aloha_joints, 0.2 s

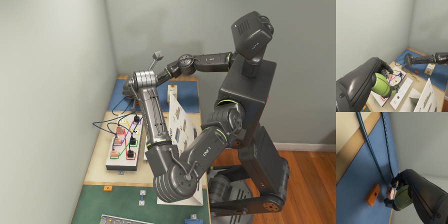R joints 76 -2 -114 43 36 -76 50, 653 -134 818, 4 -74 -67, 100 5 0, 29, tips 15 16 124, 15 77 125, 6 44 75, -10 41 65, -21 39 59. L joints 144 80 -107 123 113 -69 52, 367 221 1192, -7 -50 -86, -99 12 1, 23, tips 15 -21 124, 15 -74 126, 6 -43 75, -9 -40 66, -21 -39 59. Torso joints 410. Base. Camera -23 814 1768, 31 -65 -70, -90 -44 1
[2.510, 1.391, -1.868, 2.152, 1.980, -1.198, 0.904, 0.24, 0.015, -0.021, 0.124, 0.015, -0.074, 0.126, 0.006, -0.043, 0.075, -0.009, -0.040, 0.066, -0.021, -0.039, 0.059, 1.330, -0.043, -1.981, 0.756, 0.633, -1.320, 0.881, 0.30, 0.015, 0.016, 0.124, 0.015, 0.077, 0.125, 0.006, 0.044, 0.075, -0.010, 0.041, 0.065, -0.021, 0.039, 0.059, 0.410, 0.000, 0.000, 0.000]

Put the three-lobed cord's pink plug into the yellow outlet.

[2.509, 1.392, -1.869, 2.153, 1.980, -1.197, 0.904, 0.23, 0.015, -0.021, 0.124, 0.015, -0.073, 0.126, 0.006, -0.043, 0.075, -0.010, -0.040, 0.066, -0.021, -0.039, 0.059, 1.315, -0.054, -1.982, 0.728, 0.627, -1.307, 0.880, 0.30, 0.015, 0.016, 0.124, 0.015, 0.078, 0.125, 0.006, 0.044, 0.075, -0.010, 0.041, 0.066, -0.021, 0.039, 0.059, 0.411, 0.000, 0.000, 0.000]
